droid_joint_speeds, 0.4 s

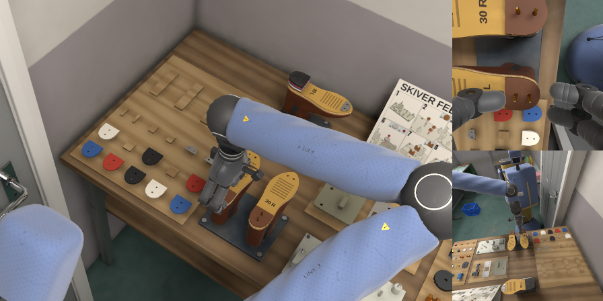R joints 140 40 -126 130 -67 28 11, 580 -209 174, 0 -1 -100, -96 29 -1, 48, tips 0 -36 159, 15 34 160, -15 34 160. Torso joints 500. Base. Camera -167 -329 1384, 58 10 -81, 28 -96 8

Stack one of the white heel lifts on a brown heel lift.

[-0.25, -0.36, 0.13, -0.12, 0.17, -0.12, 0.30, 0.68, 0.000, 0.000, 0.000, 0.000, 0.000, 0.000, 0.000, 0.000, 0.000, 0.000, 0.000, 0.000, 0.000]
